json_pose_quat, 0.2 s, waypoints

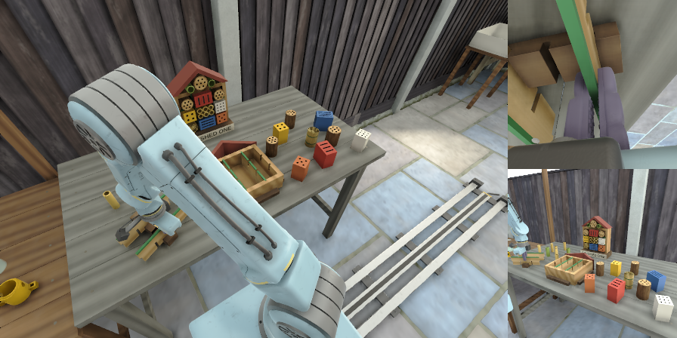R 455 187 61, -1 0 -100, -89 -46 1, 5. Base. Camera 7 143 716, 57 -35 -74, -53 -85 0
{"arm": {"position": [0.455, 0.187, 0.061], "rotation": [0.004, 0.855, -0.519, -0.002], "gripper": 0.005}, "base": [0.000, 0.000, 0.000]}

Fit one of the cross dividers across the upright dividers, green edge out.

{"arm": {"position": [0.455, 0.187, 0.074], "gripper": 0.000}}
